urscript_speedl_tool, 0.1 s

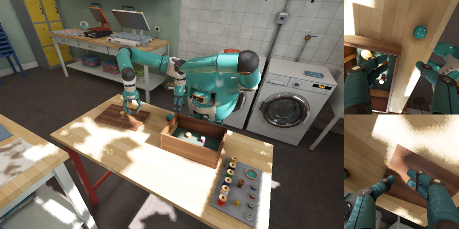R -211 579 826, 1 100 1, -98 1 -19, 23, tips 0 -21 146, 12 20 147, -12 20 147. L 56 530 807, 1 100 -2, 27 2 96, 61, tips 0 40 145, 12 -39 147, -12 -39 146. Base. Camera 679, 2 58 81, 100 -3 0

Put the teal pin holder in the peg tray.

speedl(in_tool([0.001, -0.002, 0.018, 0.00, 0.00, 0.00]), a=5) # right
rq_move(207) # right
set_thumb([0.000, 0.000, 0.000]) # right
set_index([0.000, 0.000, 0.000]) # right
set_middle([0.000, 0.000, 0.000]) # right
speedl(in_tool([0.155, 0.136, 0.095, -0.02, 0.04, 0.34]), a=5) # left
rq_move(131) # left
set_thumb([0.000, 0.000, 0.000]) # left
set_index([0.000, 0.000, 0.000]) # left
set_middle([0.000, 0.000, 0.000]) # left
set_base([0.000, 0.000, 0.00])
